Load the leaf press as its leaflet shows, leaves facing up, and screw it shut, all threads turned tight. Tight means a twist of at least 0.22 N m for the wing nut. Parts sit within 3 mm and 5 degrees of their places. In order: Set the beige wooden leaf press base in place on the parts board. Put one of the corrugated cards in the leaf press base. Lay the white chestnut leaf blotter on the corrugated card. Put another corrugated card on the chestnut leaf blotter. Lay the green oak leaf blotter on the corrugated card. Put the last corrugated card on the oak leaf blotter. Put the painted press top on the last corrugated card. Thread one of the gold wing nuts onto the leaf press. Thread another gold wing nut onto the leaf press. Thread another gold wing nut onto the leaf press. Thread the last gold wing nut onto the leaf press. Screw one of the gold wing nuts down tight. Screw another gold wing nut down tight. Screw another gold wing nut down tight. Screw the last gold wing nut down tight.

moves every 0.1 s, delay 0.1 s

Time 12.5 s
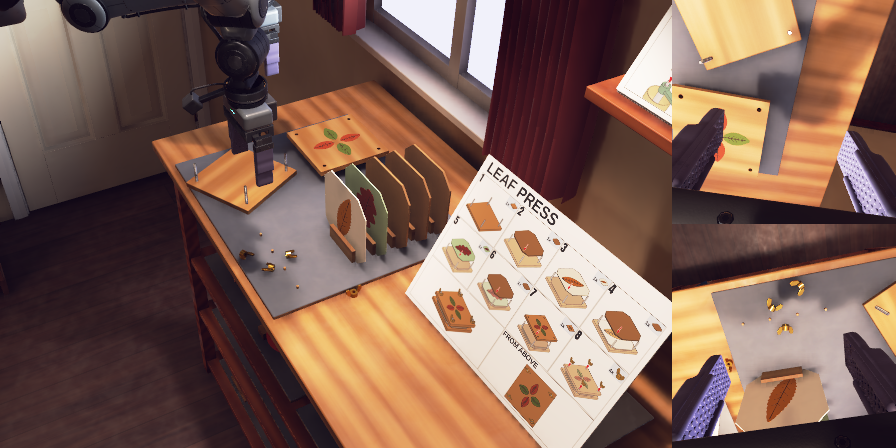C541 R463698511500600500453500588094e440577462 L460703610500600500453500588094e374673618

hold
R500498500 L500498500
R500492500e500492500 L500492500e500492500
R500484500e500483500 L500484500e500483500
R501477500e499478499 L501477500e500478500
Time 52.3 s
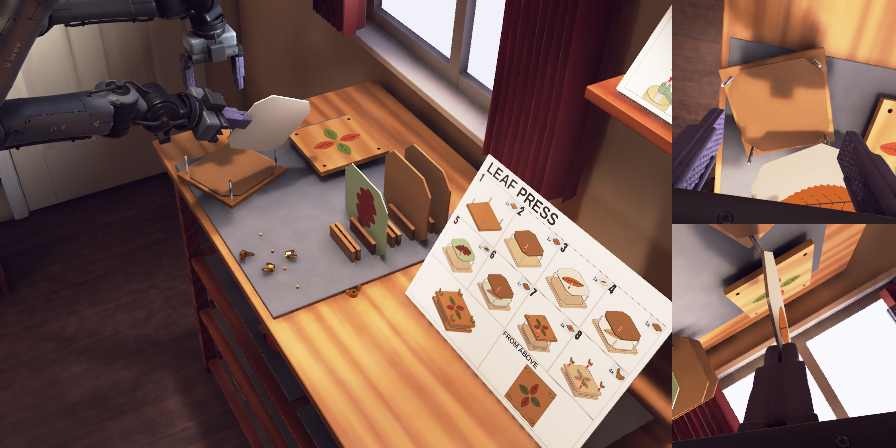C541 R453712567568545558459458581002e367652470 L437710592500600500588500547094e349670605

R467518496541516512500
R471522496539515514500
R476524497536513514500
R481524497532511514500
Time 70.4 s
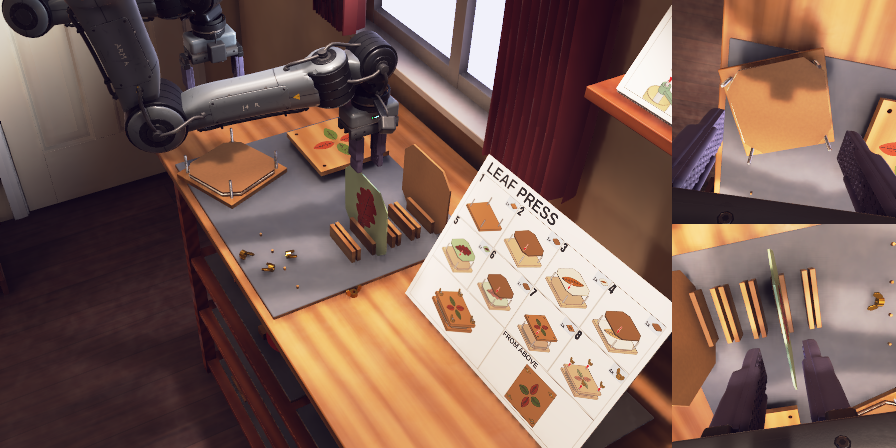C541 R513711529500600500412500453032e427670506 L437710592500600500588500547094e349670605

R499516498
R500521499
R500518499
R500512500
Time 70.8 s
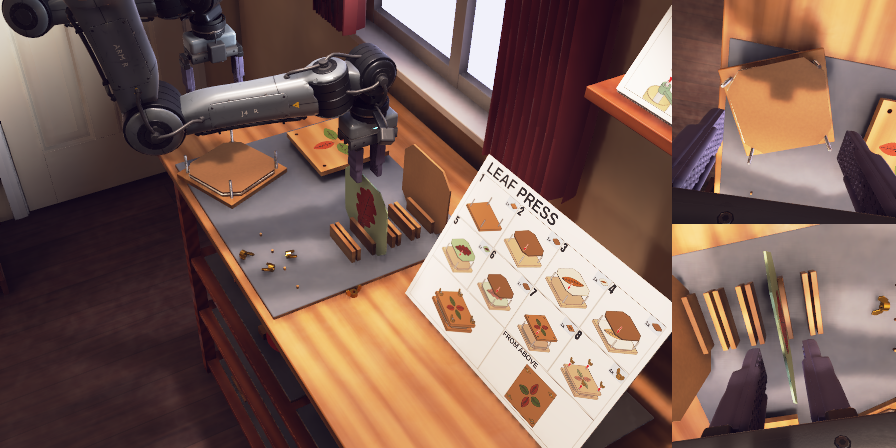C541 R513717528500600500412500453032e426670505 L437710592500600500588500547094e349670605

hold
R500501500
R500500499500500500468
hold
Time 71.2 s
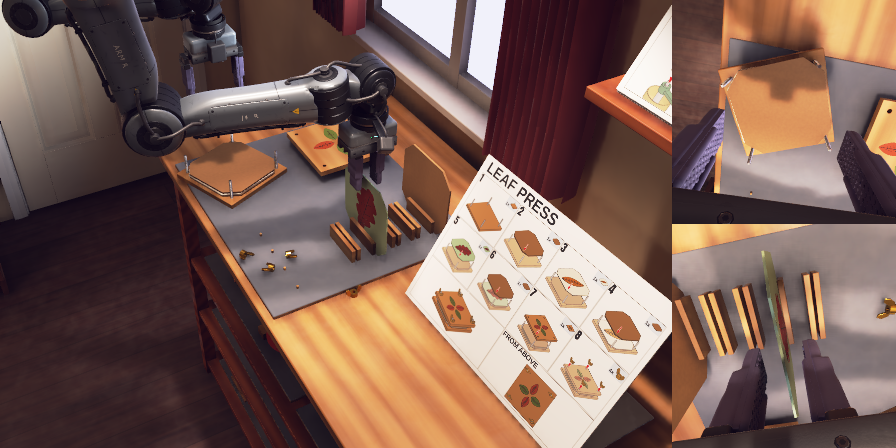C541 R513720528500600500412500453032e426670504 L437710592500600500588500547094e349670605

hold
hold
hold
hold
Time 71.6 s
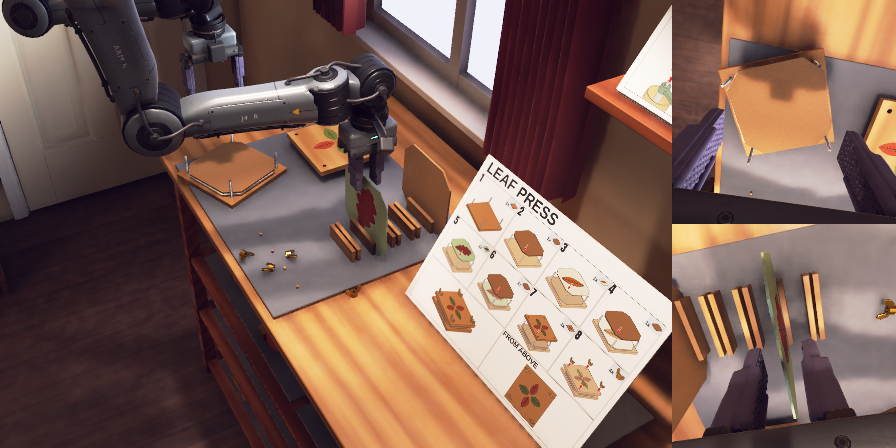C541 R513720528500600500412500453024e426670504 L437710592500600500588500547094e349670605

hold
hold
R499500500
hold
hold
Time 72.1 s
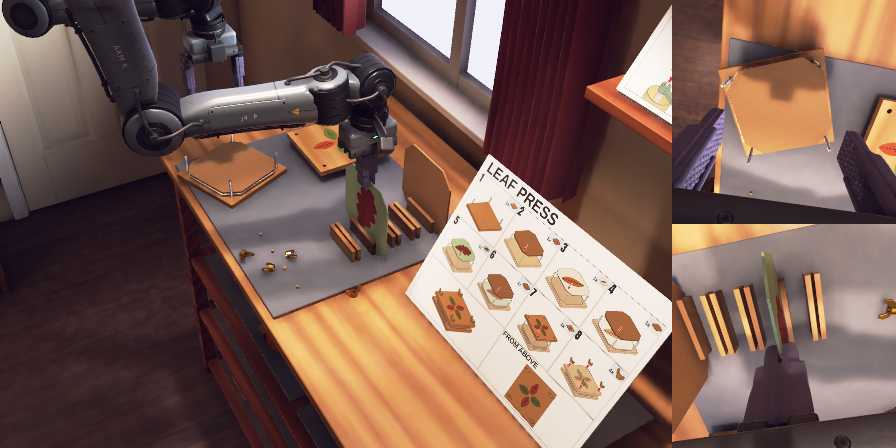C541 R513720528500600500412500453002e426670504 L437710592500600500588500547094e349670605

R499495500
R499489500
R497482504
R493477511
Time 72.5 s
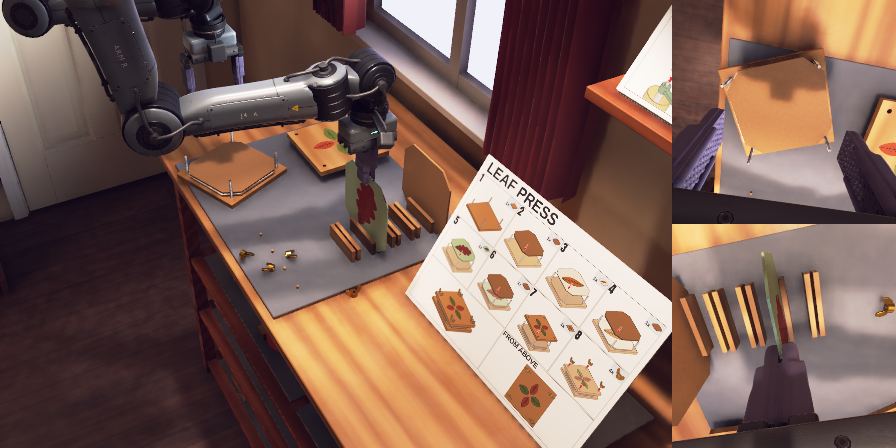C541 R513717528500600500412500453002e426670505 L437710592500600500588500547094e349670605

R488476522
R483479530
R481487537
R479494540
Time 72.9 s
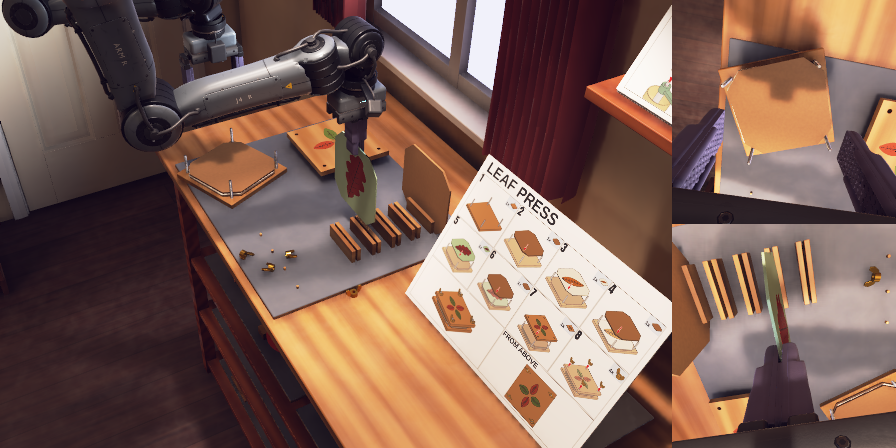C541 R507707539500600500412500453002e424670508 L437710592500600500588500547094e349670605

R478498542
R478499541
R479499538501502499500
R481499533502506497500
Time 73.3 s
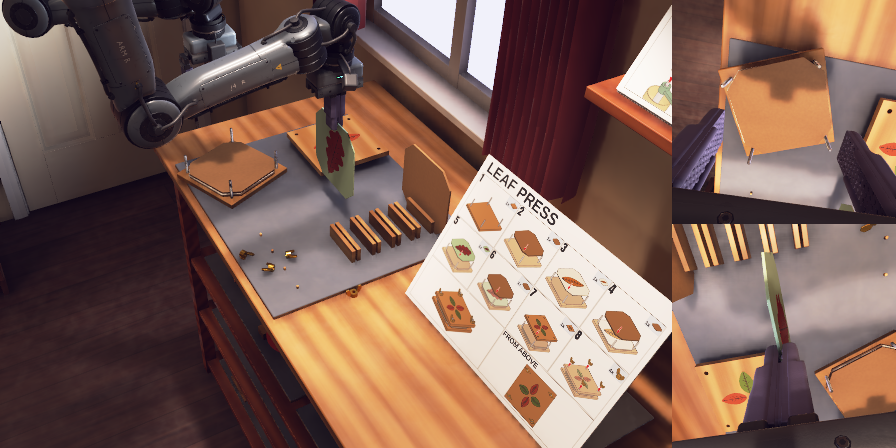C541 R497706557500600500412500453002e423670510 L437710592500600500588500547094e349670605

R485499524504511495500
R489499514506516493500
R491501505509523491500
R492502500513529489500
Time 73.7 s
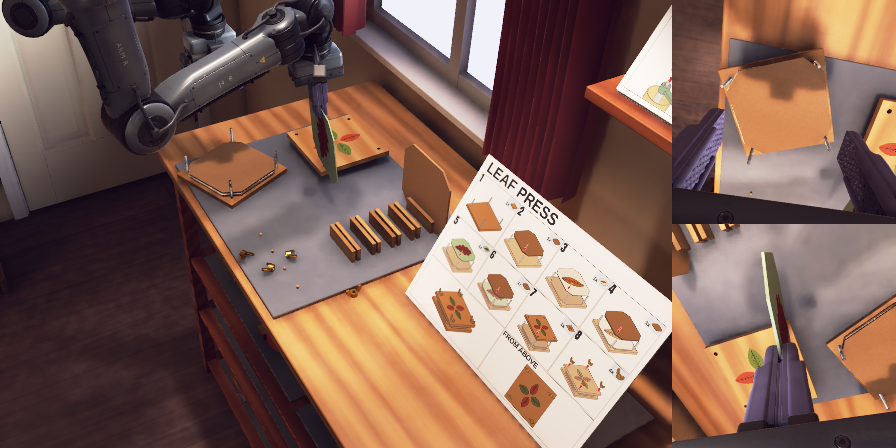C541 R491706566510599506404511473002e420671506 L437710592500600500588500547094e349670605

R490502498517532489500
R488502499521533489500
R485504501525532490500e487491444
R481505501528531492500e482488451
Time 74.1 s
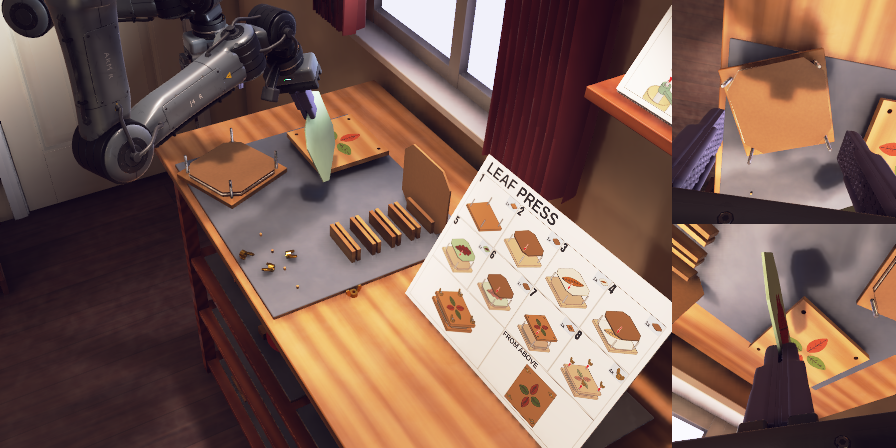C541 R486707566533592522407527526002e414670486 L437710592500600500588500547094e349670605

R477505502531530494500e464488467
R474505503533528496500e446488481
R471505504535525499500e441484487
R468505504537523501500e447481487
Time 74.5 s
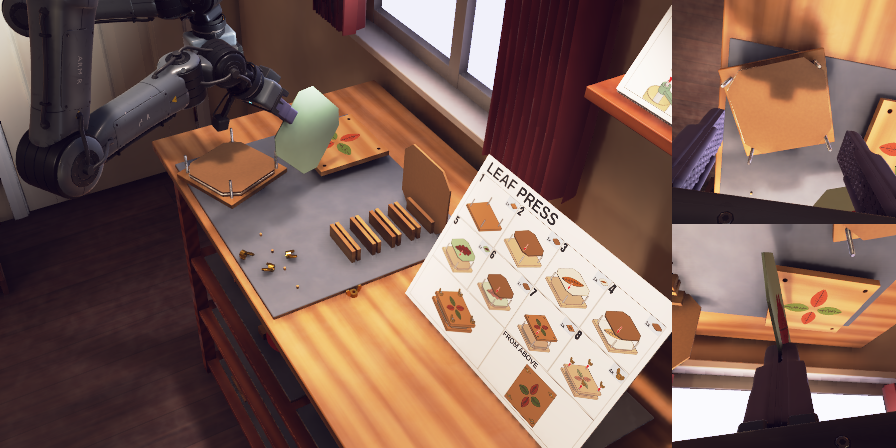C541 R474709567555570545434503575002e393663469 L437710592500600500588500547094e349670605

R464506504539520503500
R461507503540517505500
R458509502541514508500
R456513501541512511500
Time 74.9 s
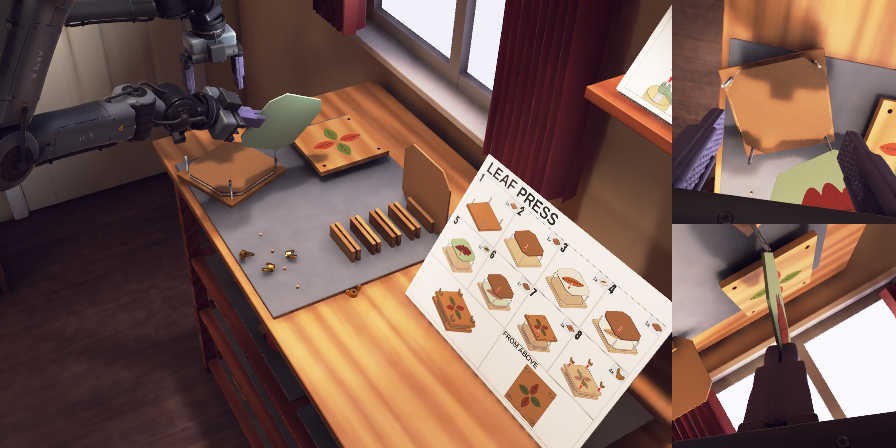C541 R459712568565546561456458579002e379657465 L437710592500600500588500547094e349670605

R457518500540510515500
R461522500538507518500
R468524501533505519500
R473524502528504519500
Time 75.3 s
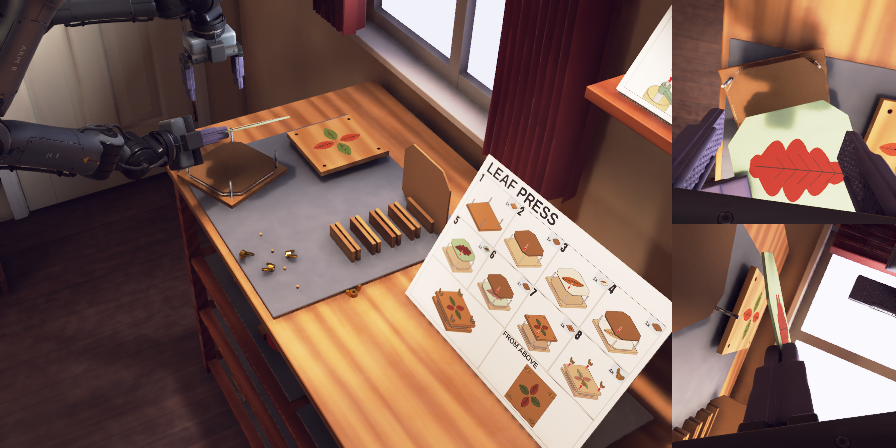C541 R440722568566521572485409540002e370653468 L437710592500600500588500547094e349670605

R480523503522502518500
R487522503516501515500
R494516503510501511500
R497510503506501507500
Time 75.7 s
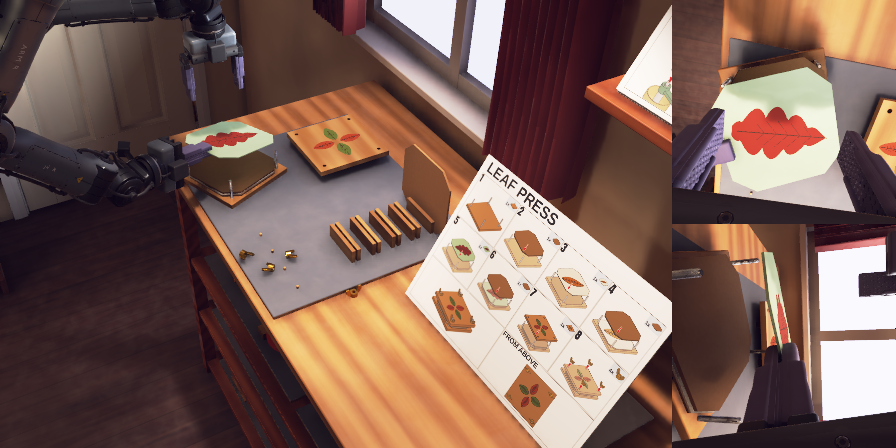C541 R433730569564516575506402516002e369655473 L437710592500600500588500547094e349670605

R499505501
hold
hold
hold
R501503500500499500500
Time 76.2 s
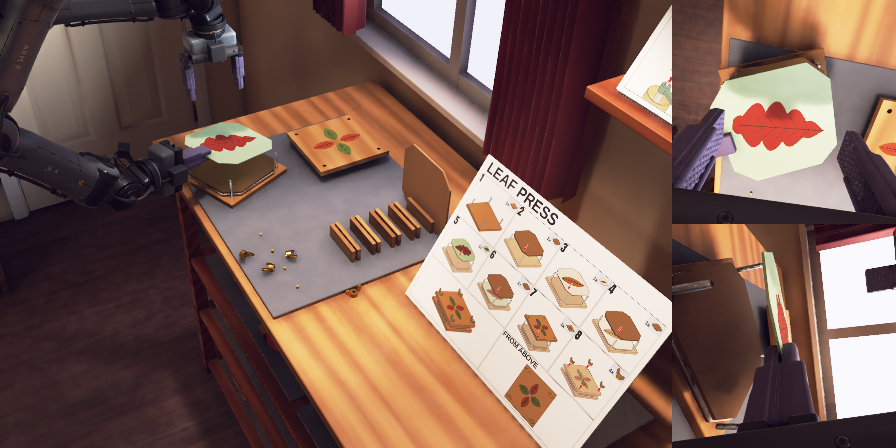C541 R433732570564516575511401512002e370656475 L437710592500600500588500547094e349670605

R502506500500498500500
R502511500
R501516500500499500500
R501519500500499500500
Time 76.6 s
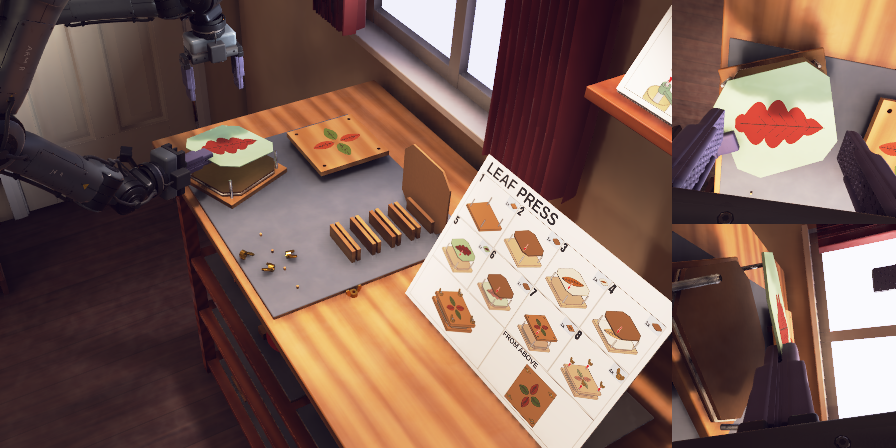C541 R434735570562516576510401513002e372657475 L437710592500600500588500547094e349670605

R501520500
R500516500
R500510500500500500521
hold
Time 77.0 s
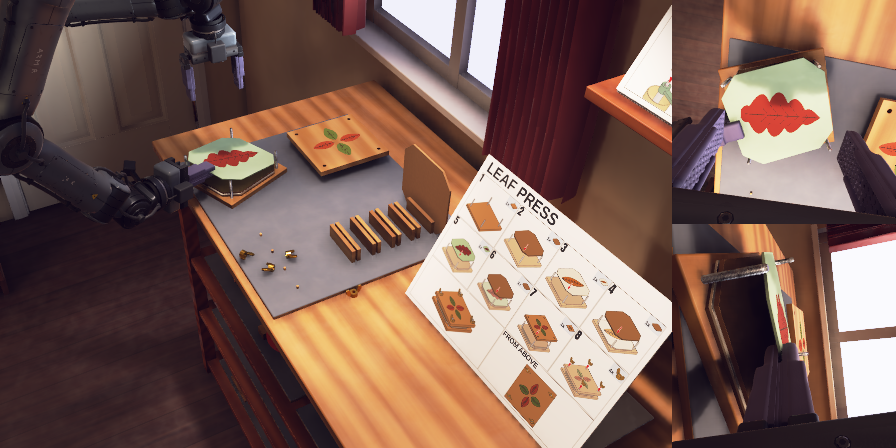C541 R434743570562516577510401513002e377661480 L437710592500600500588500547094e349670605

R500501500
hold
hold
hold
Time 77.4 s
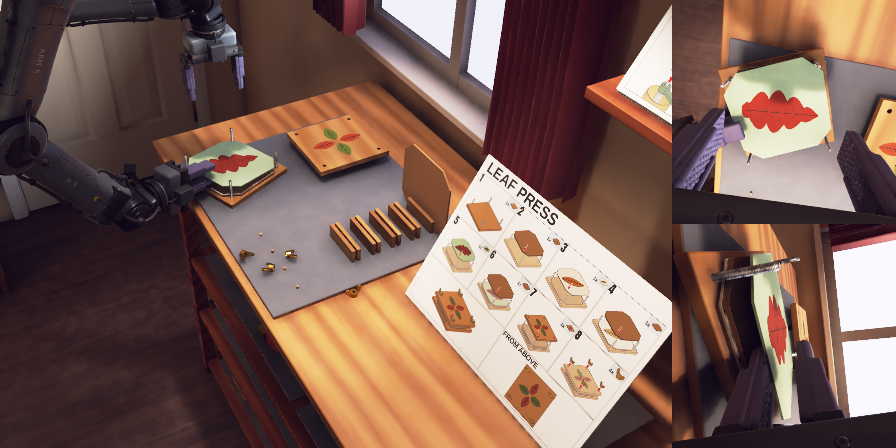C541 R434744570562516577510401513023e377661480 L437710592500600500588500547094e349670605

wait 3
R500500500499500501500
R501500501495500504500
R501501501491500507500
R500501500487500510500
R500501499486500512500
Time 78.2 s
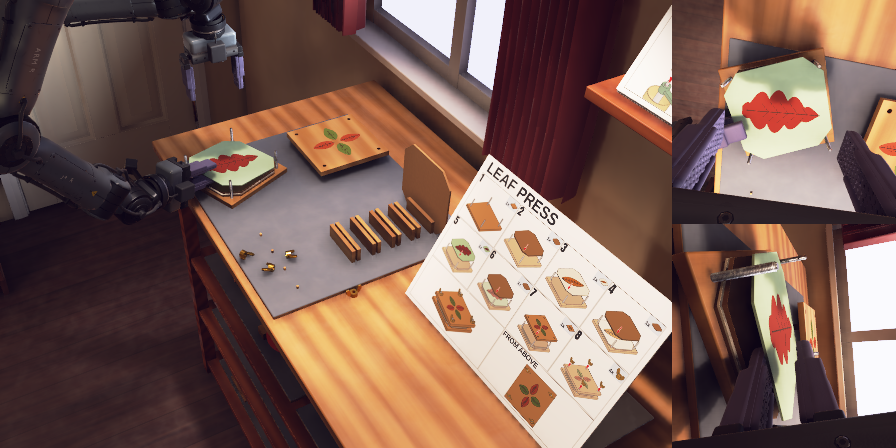C541 R434744570561525575516403520023e375659479 L437710592500600500588500547094e349670605

R497500496490500509500
R494500492495500505500
R491500489498500502500
R491498489499500500500
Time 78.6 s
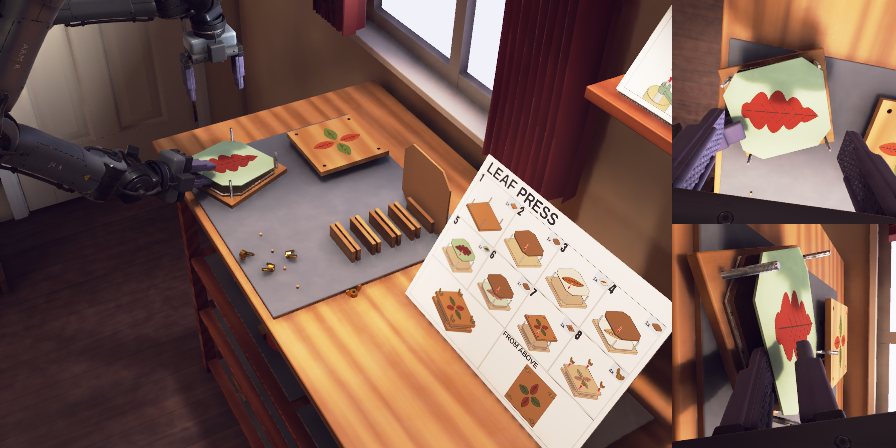C541 R433744568556544570528410534023e369655475 L437710592500600500588500547094e349670605

R494491490498500498500e495492488
R499482491496500495500
R505475491491499491500
R511472491485497487510
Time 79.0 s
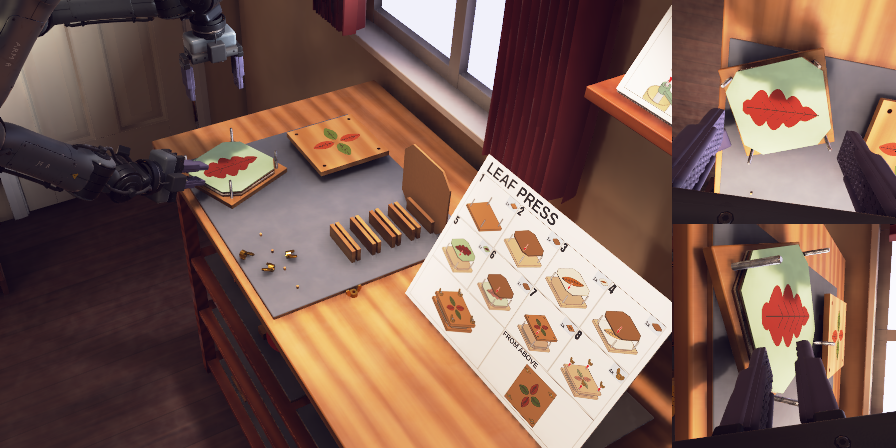C541 R431740564557545569525411538023e366652471 L437710592500600500588500547094e349670605

R523471491477495484500
R537471491471493483500
R551474493468492486500
R563478494467491491500
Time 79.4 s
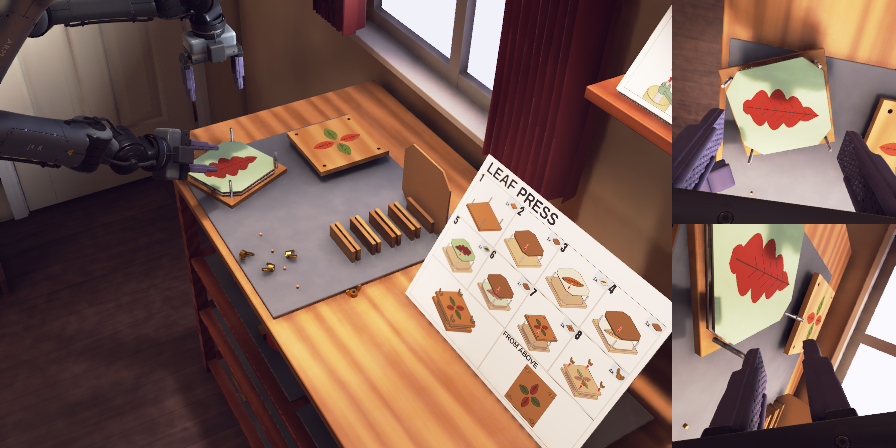C541 R440728560563552557502425566033e364648467 L437710592500600500588500547094e349670605

R577479498467489495500
R585480501468486498500
R588479503469482501500e575539526
R588479504470479503500
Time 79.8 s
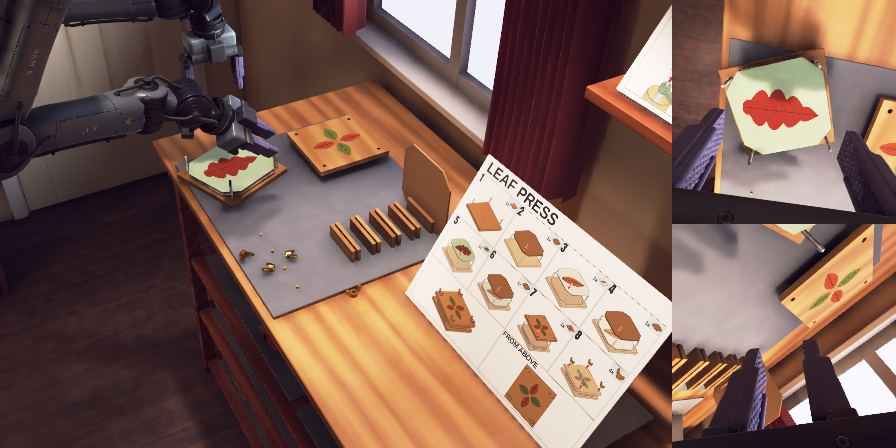C541 R473718559561569538482466592033e379661474 L437710592500600500588500547094e349670605

R588479505472476504500
R586481507474474505500
R581486507476471506500
R575490508478467508500
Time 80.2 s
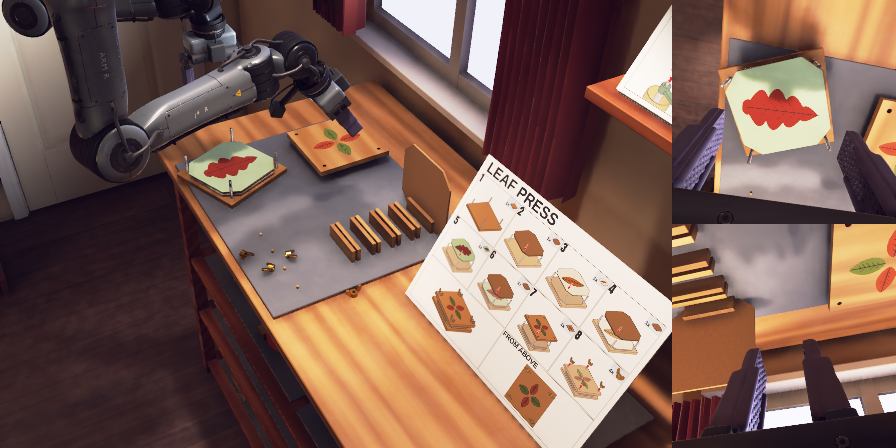C541 R516709562544587522444507583033e425670497 L437710592500600500588500547094e349670605

R562496503480464509500
R548500497482462509500
R531505487484460509500
R518506479486459509500
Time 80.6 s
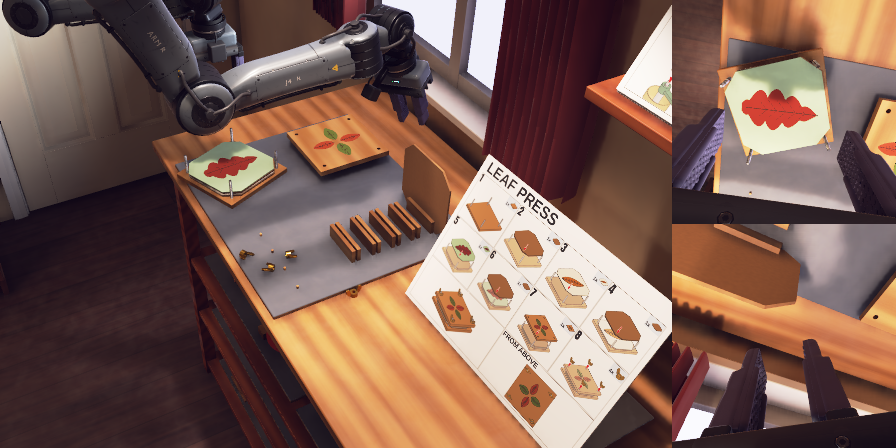C541 R539708562525596514412516544033e447663512 L437710592500600500588500547094e349670605

R505507473488458509500
R497505471490459508500
R495504473493466506500
R497502478495474505500
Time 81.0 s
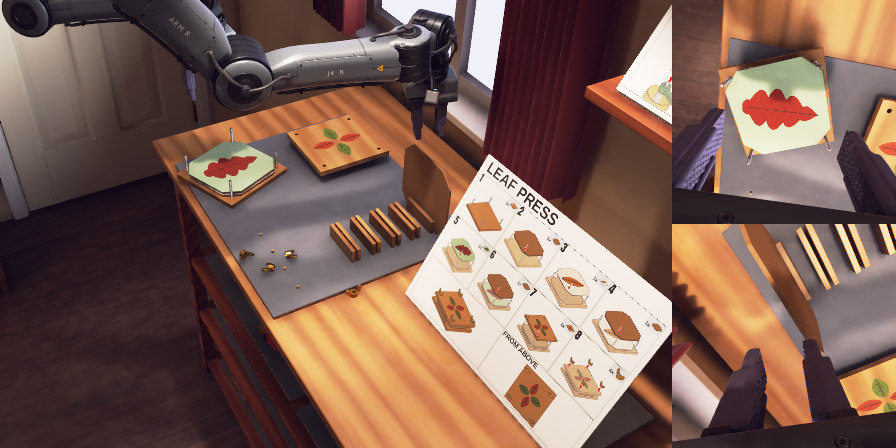C541 R543710552505600505402506480033e461654514 L437710592500600500588500547094e349670605

R499501486497483503500
R501500492498492501500
R500501496499497500500
hold
